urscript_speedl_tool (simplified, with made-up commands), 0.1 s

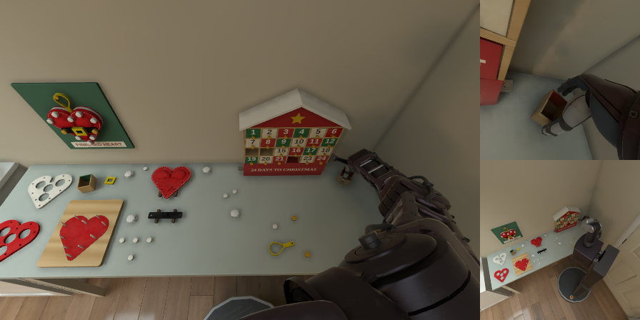R 422 696 485, 0 100 -1, 63 0 78, 68, tips 13 -1 105, 20 80 106, 5 80 105, -9 34 55, -18 33 50. Base. Head -26 52. Camera 1522, 0 79 62, 100 0 0

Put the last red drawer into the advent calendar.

speedl(in_tool([0.005, 0.004, 0.029, 0.00, 0.00, 0.00]), a=5)
rq_move(56)
set_thumb([0.000, 0.000, 0.000])
set_index([0.000, -0.030, 0.000])
set_middle([0.000, -0.020, 0.000])
set_ring([0.000, 0.000, 0.000])
set_little([0.000, 0.000, 0.000])
set_base([0.000, 0.000, 0.00])
set_head([0.00, 0.00])
